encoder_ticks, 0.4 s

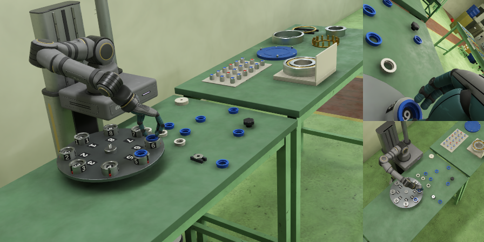R joints 92 75 79 104 -48 49 -51, 453 -158 98, 0 0 -100, 70 71 0, 23, tips 12 21 104, 20 57 105, 6 57 105. Torso joints 589. Base. Camera 1504 -1183 783, -61 68 -41, 77 63 -9
3097,2901,2948,3226,1496,2606,1467,23,12,21,104,20,57,105,6,57,105,589,0,0,2048

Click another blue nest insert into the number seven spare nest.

3084,2883,2953,3259,1497,2589,1493,46,12,8,104,20,71,105,6,71,105,589,0,0,2048
